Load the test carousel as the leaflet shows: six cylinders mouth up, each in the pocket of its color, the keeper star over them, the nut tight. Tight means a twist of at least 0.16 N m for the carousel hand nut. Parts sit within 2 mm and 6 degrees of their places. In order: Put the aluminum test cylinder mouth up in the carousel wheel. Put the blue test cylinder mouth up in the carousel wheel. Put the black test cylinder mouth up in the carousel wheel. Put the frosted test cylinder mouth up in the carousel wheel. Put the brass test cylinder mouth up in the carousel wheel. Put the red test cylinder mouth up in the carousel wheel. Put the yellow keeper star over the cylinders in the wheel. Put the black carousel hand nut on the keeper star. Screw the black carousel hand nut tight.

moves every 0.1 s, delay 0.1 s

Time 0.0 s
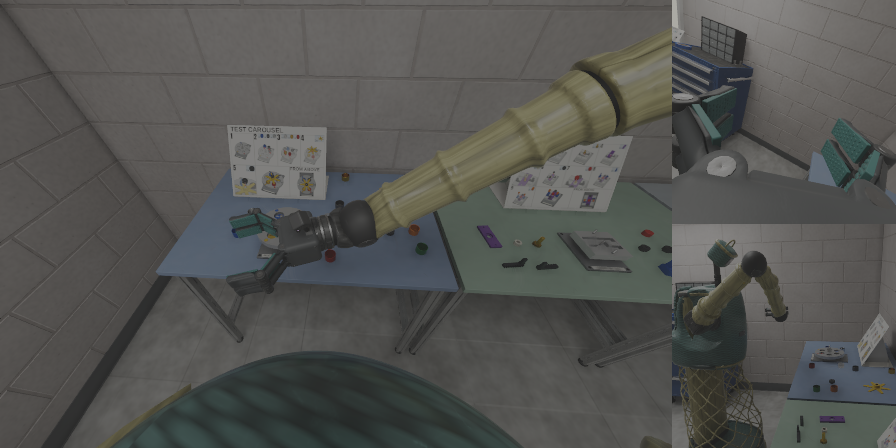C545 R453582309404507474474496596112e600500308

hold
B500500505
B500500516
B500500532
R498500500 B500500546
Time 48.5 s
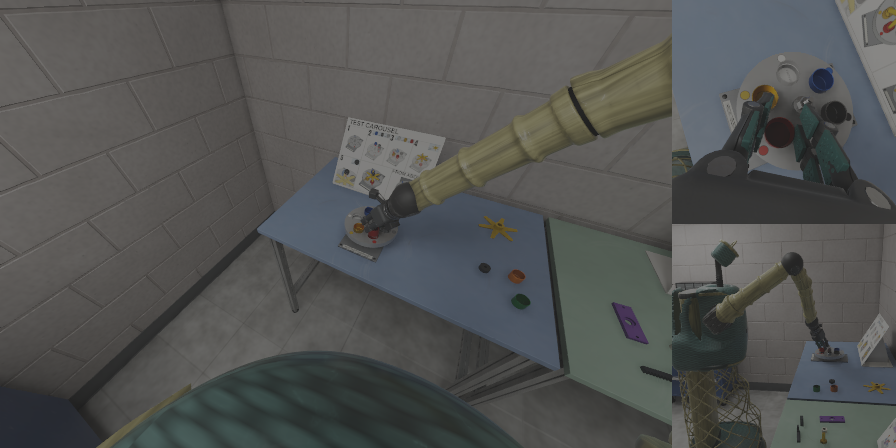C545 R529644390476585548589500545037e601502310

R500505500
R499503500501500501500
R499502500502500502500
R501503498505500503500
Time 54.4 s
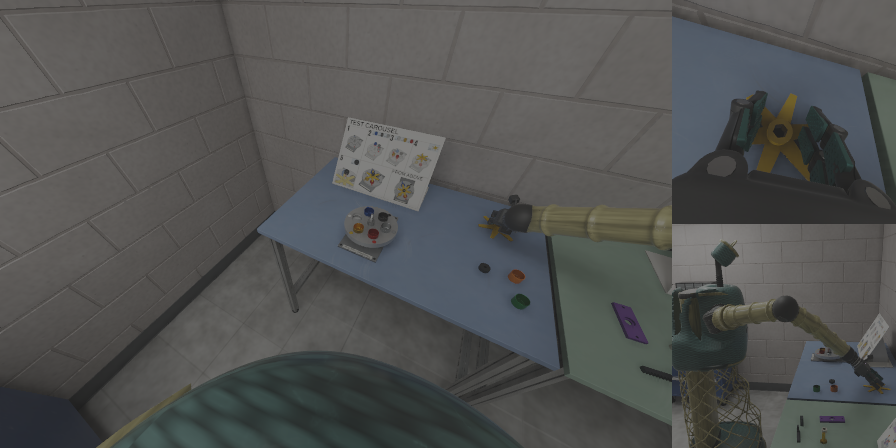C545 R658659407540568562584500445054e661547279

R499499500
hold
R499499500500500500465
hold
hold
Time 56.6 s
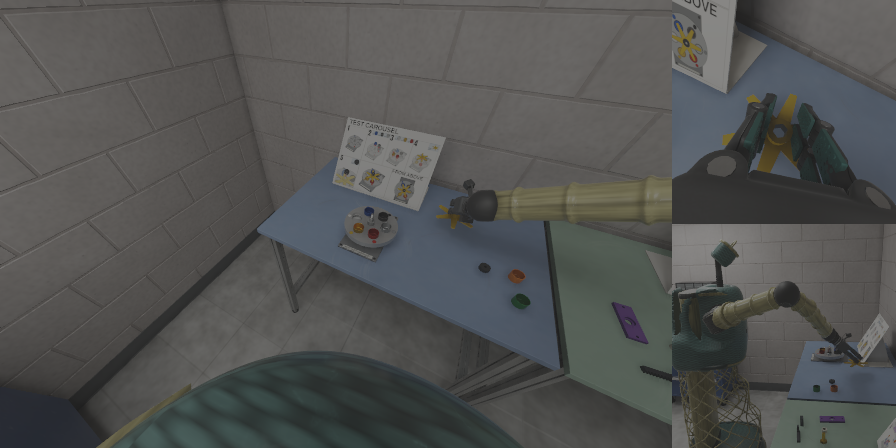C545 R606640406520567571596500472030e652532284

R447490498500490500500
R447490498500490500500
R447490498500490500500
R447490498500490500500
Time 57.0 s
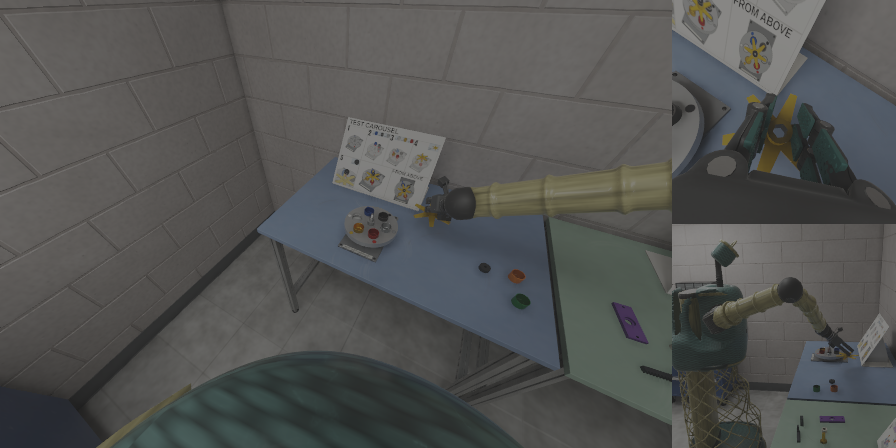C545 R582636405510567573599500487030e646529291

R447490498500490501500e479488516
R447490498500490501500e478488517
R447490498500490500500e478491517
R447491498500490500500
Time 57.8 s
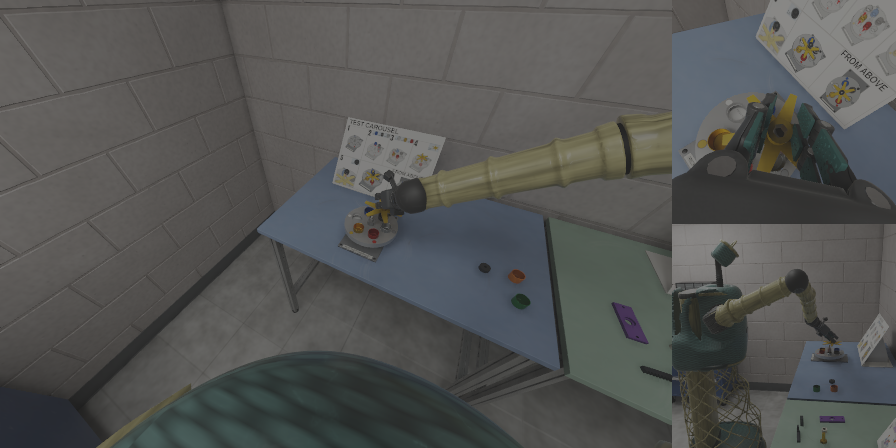C545 R536629403489567573599500515030e626521306

R491513500
R499507500
hold
hold
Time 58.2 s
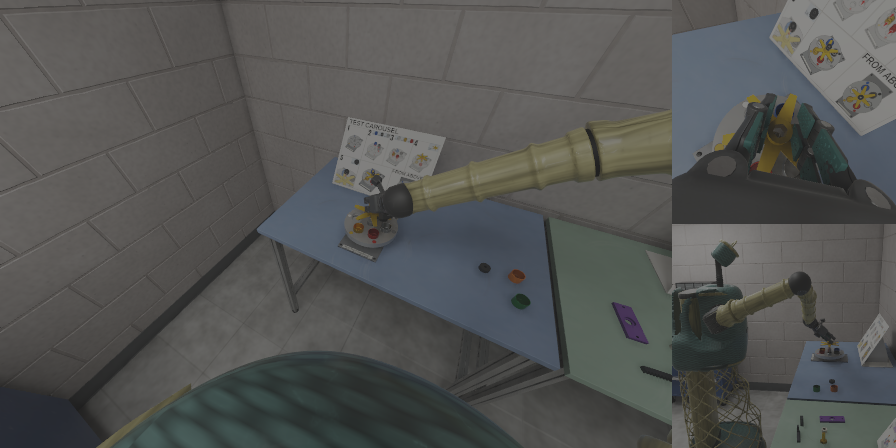C545 R530633402487568573598500518030e623525310

hold
hold
hold
hold
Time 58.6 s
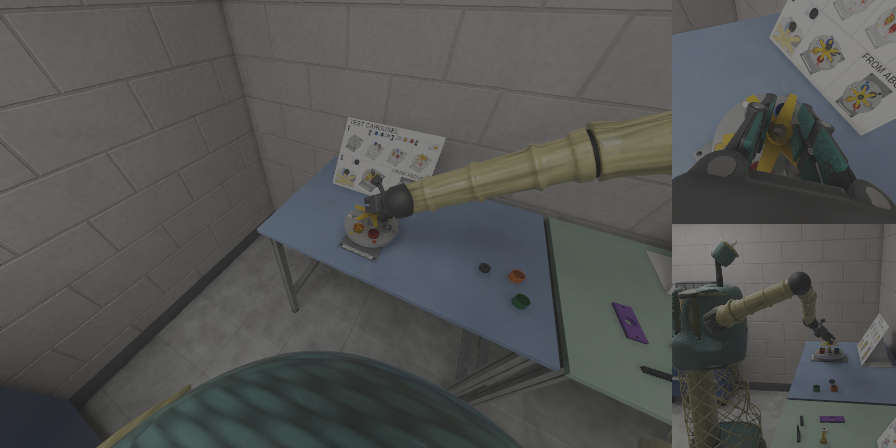C545 R530633402487567573598500518030e624525310

hold
R500505500
R500510500
R500512500
R500512500
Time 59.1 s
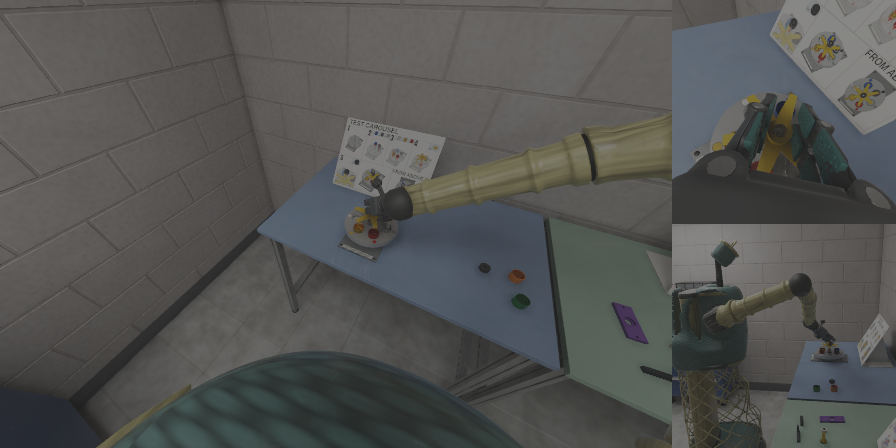C545 R530636402487567573598500518030e624527311

R500509500
R500507500
R500507500
R500508500
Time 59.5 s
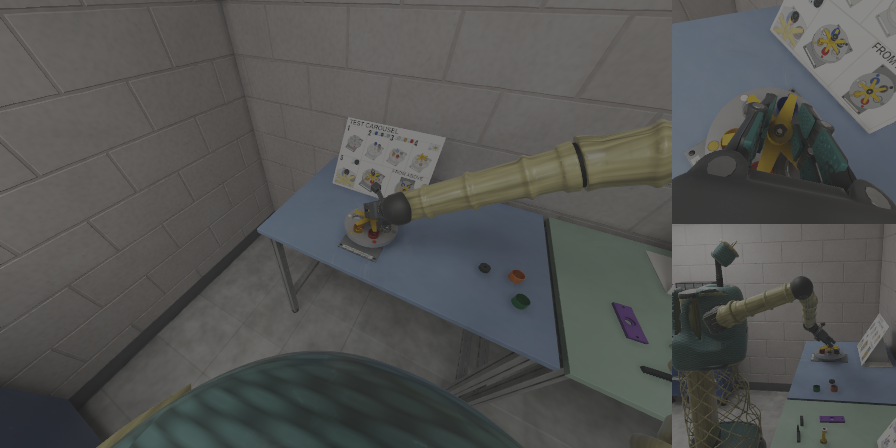C545 R530640402487567573598500518030e624531313

R500509500
R500507500
R500504500
hold
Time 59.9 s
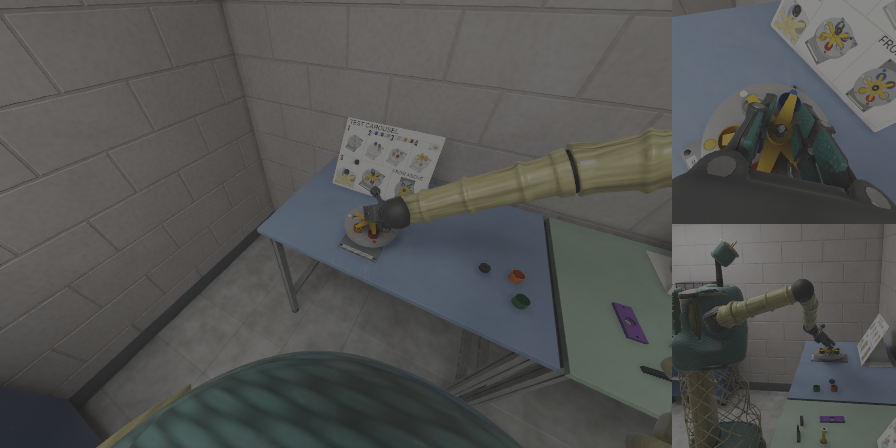C545 R530643402487567573598500518030e625534314

hold
R500500500500500500523
hold
hold
hold
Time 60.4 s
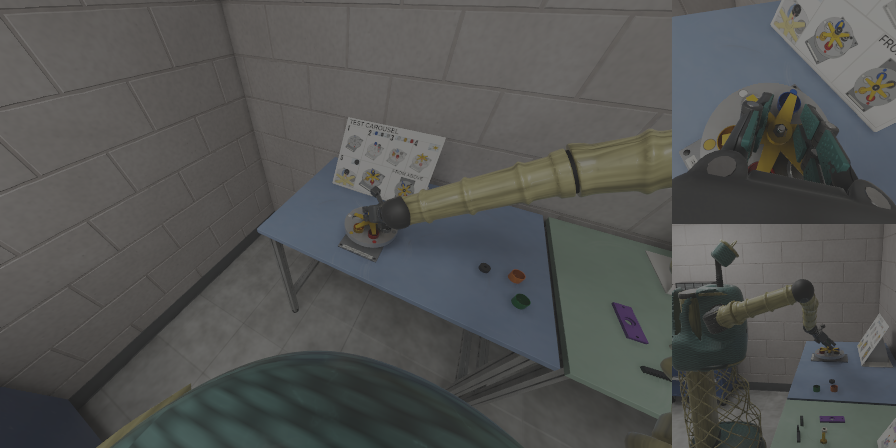C545 R530643402487567573598500518049e625534314

R500494499
R501484499
R511480494499498499500e503475486
R527485487497495497500
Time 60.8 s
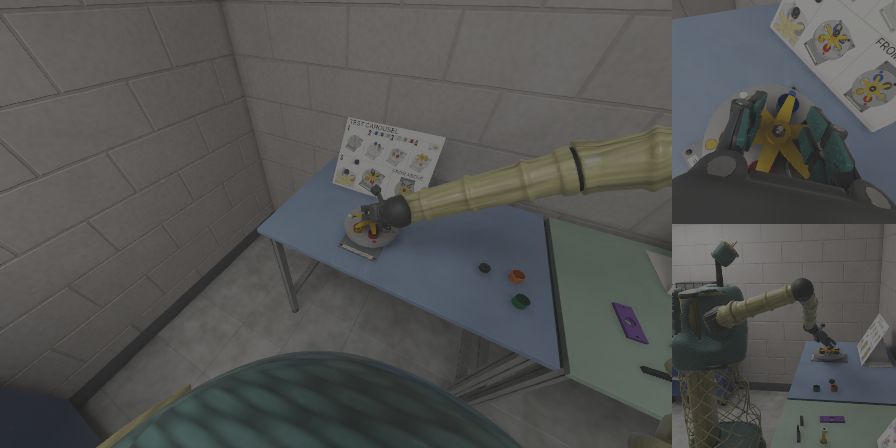C545 R531639402487568573598500518054e625528310

R538494482494492495500
R542501480492489494500
R540505480490487493500
R539507480489486492500
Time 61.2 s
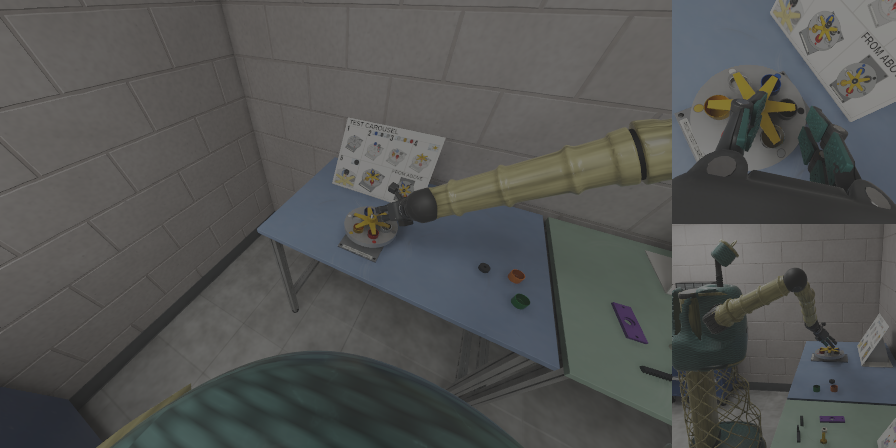C545 R545637395484573566596495529054e630518301

R539507480490486491500
R540507480490487491500
R540507481490487492500
R540505482490487492500
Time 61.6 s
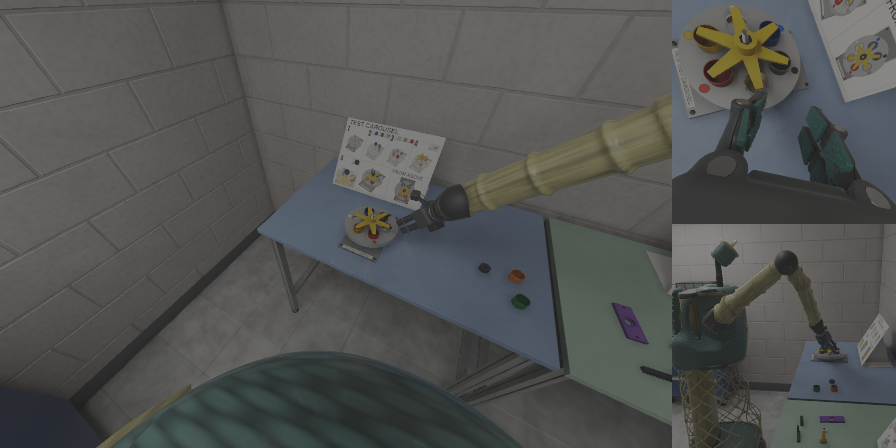C545 R565641385481585549585490551054e609492296

R540505481490487491500e413468515
R541506481489487491500e428483516
R542507480489487491500e443495517
R542508480489487491500
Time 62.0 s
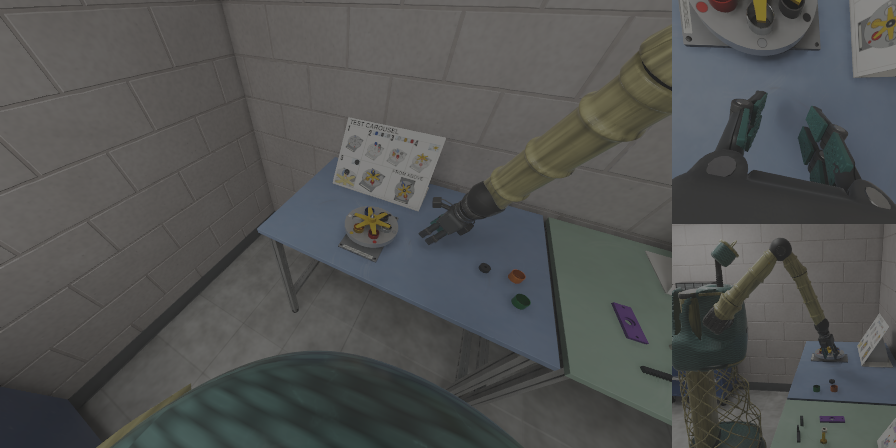C545 R583643377483593532572490569054e582483301

R541507480490487491500
R541507480490486491500
R542508480490486491500
R542508480490486491500
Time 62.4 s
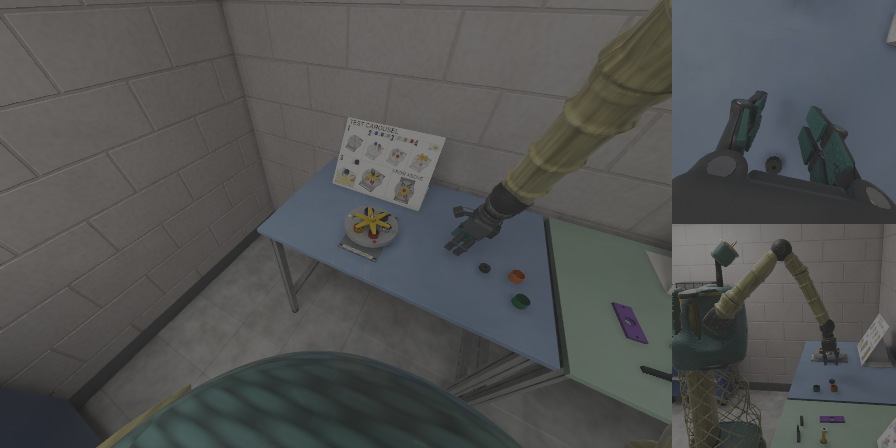C545 R599645369488598518557492581054e575485305

R541509480490487491500
R540511481491489492500
R532514485494493495500
R519519491497497497500
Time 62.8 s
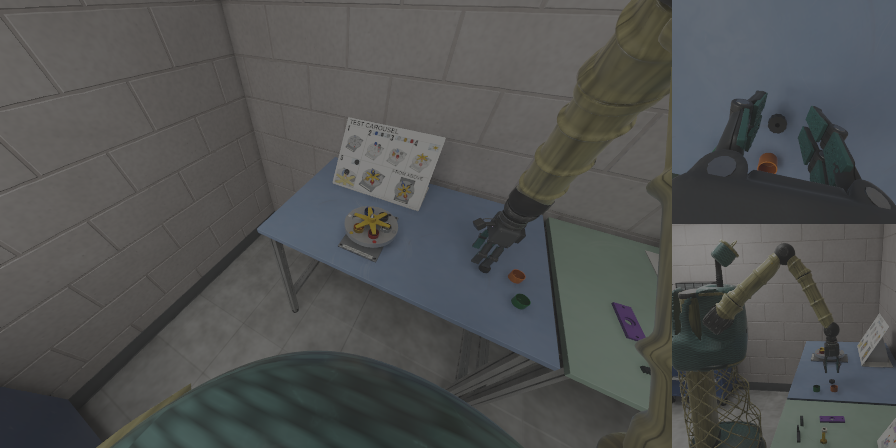C545 R617649360498600503540498591054e572491311

R508517496
R502509499
hold
hold
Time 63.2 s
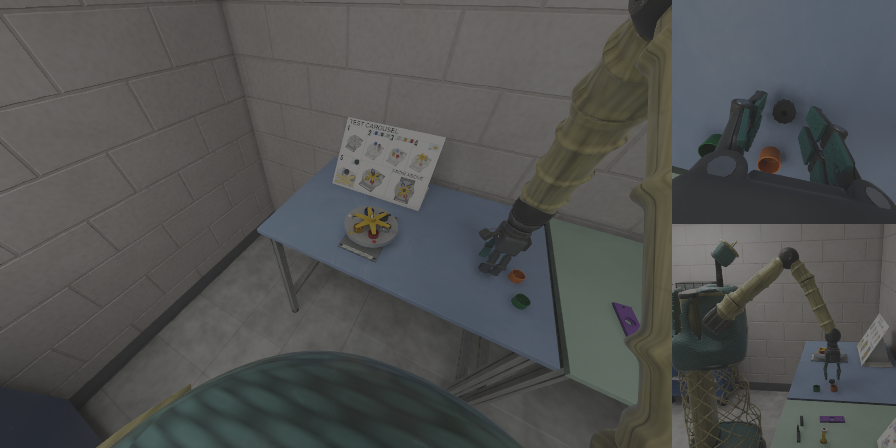C545 R622655358500600500538500593054e575495314

hold
R500507500
R500514500
R500517500
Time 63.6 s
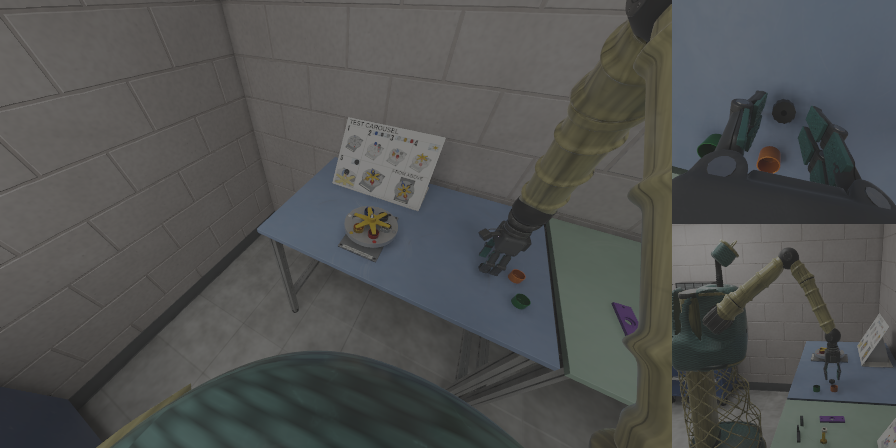C545 R622657358500600500538500593054e576497316

R501515500
R500508500
hold
hold
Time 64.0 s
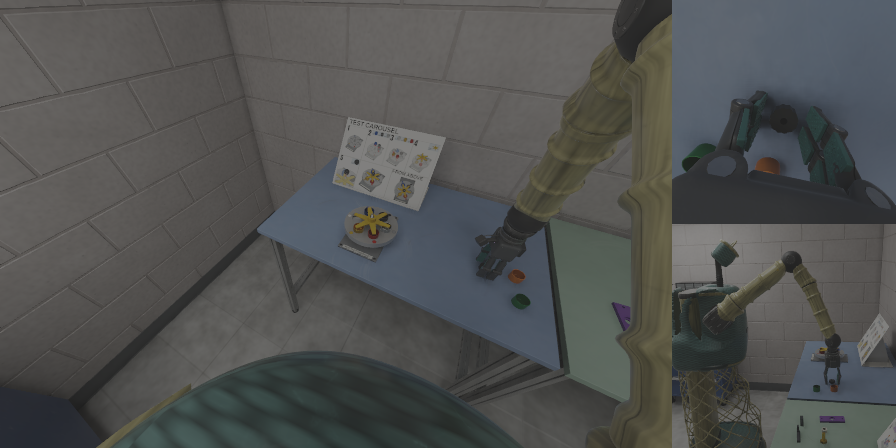C545 R622662358500600500538500593054e577500317

hold
R500500500500499500465
hold
R500499500500500500500
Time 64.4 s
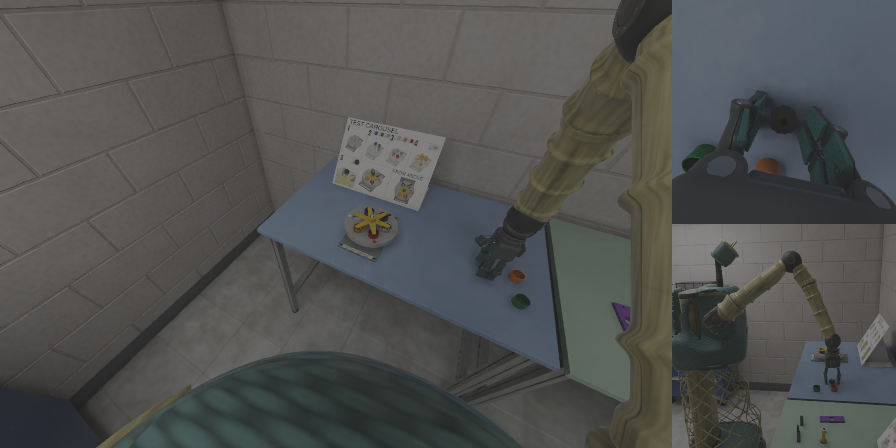C545 R622662358500600500537500593053e578500317

hold
hold
hold
R500498500
R498488500
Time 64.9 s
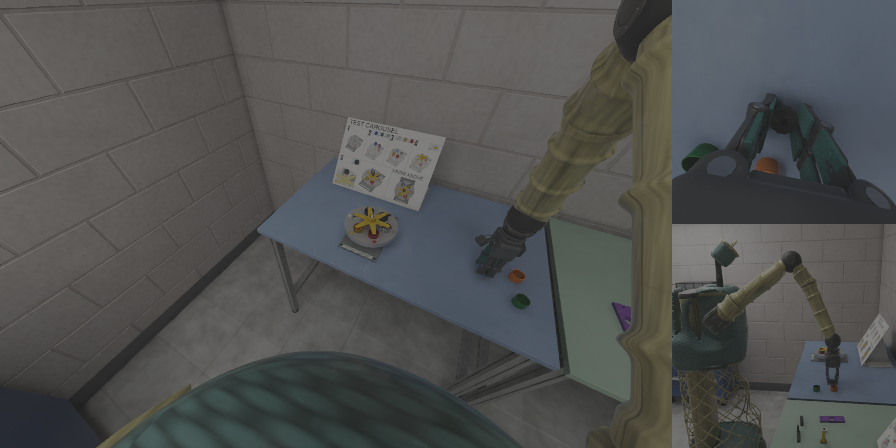C545 R622662358500600500537500593030e578500317

R494477502
R480473509500496500500
R466477516500491500500
R460482519500486500500
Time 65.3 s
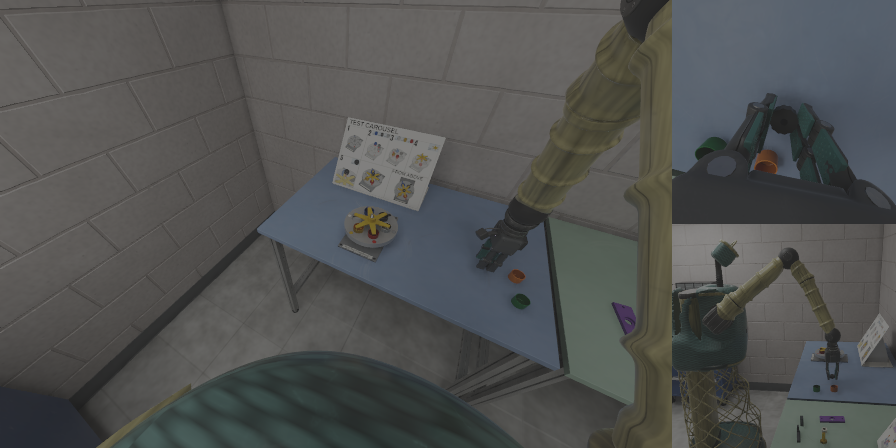C545 R616653361500600501533499594030e568493314

R458486520500482500500
R458488520500481500500
R459489519500481501500
R458489520500481501500
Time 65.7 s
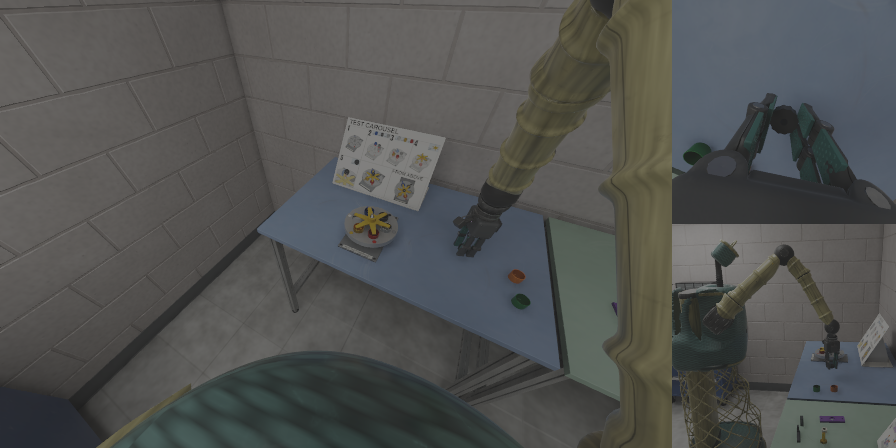C545 R600647368501600500511500599030e559491313

R459489519500481500500e486495496
R458489519500481500500e493494495
R459489519500481501500e499494495
R459489520500481501500e500496496
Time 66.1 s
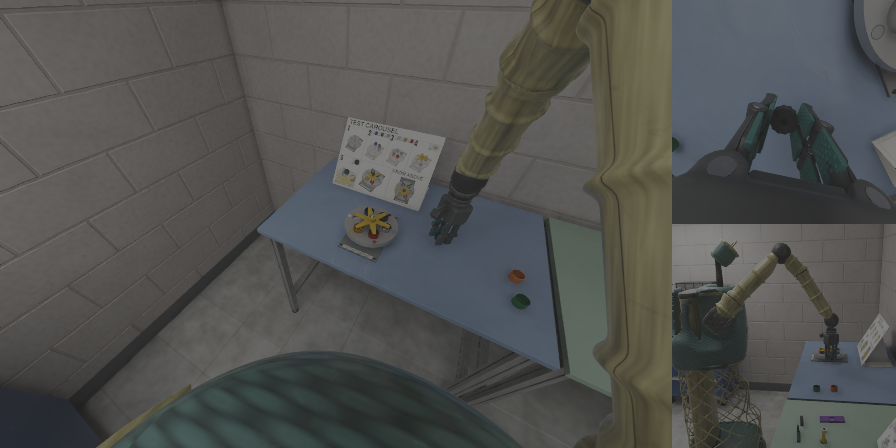C545 R580642378501600500478500598030e552488311

R459489520500481501500e495498498
R458490519500481500500e497499499
R458489520501481500500e502499500
R459489520501481501500e497501501
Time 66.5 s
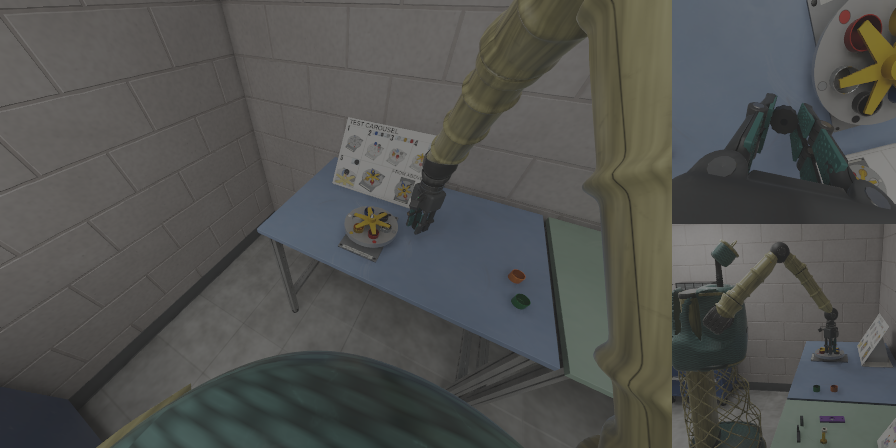C545 R562638387501600500451501587030e550487310

R459489519500481501500e500503502
R458490519500481500500e504505504
R459491520500481500500e499506505
R460493519500482501500e498508508
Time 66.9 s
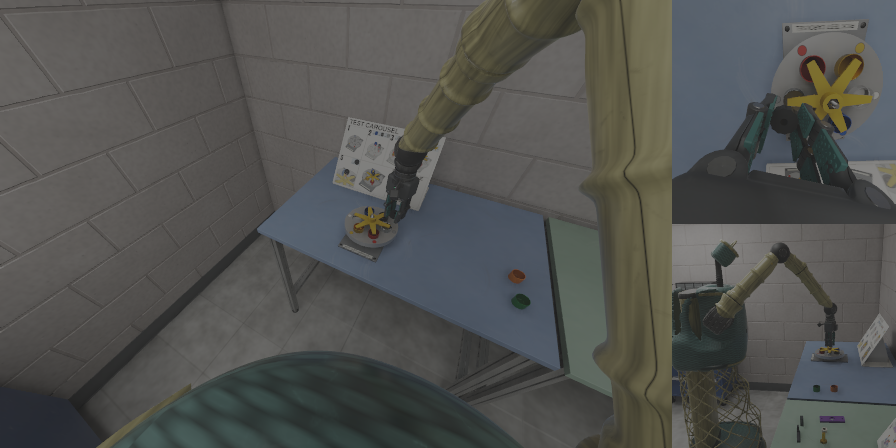C545 R543633395501600500428501569030e549489312

R464498517500483501500e506510509
R477506511501486500500e509512510
R492514504501487500500
R499510501500474501500
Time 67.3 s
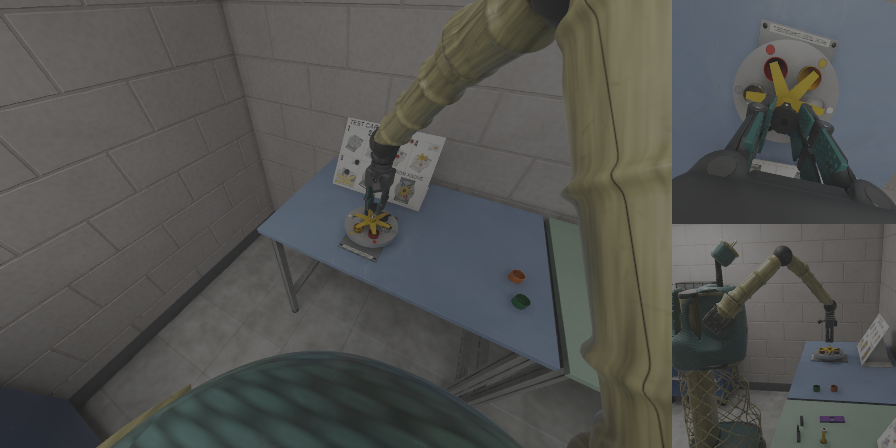C545 R531633401500600500414501552030e550493315

R500503500500458501500
R501499500501450500500
R500500499501449500500
R499500500500449500500
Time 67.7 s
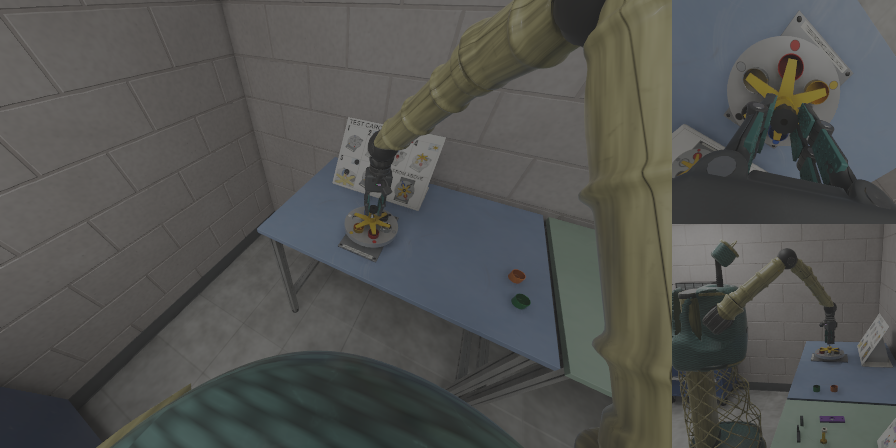C545 R530636401500600500401500489030e565497318

R500500500500449500500e537515505
R501500500500449500500
R501500500500449500500
R500500500500449500500
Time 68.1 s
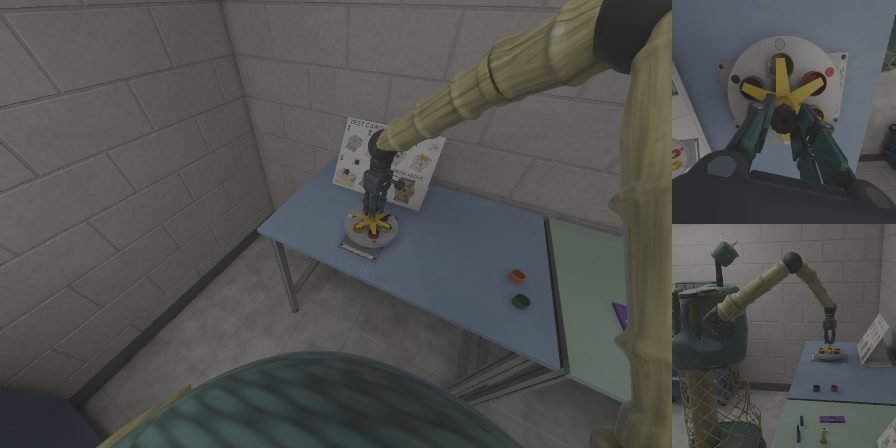C545 R530636401500600500430500428030e577502319

R499500500500449500500e530519503
R500500500500449500500
R501500500500449500500
R500500500500449500500e525521503
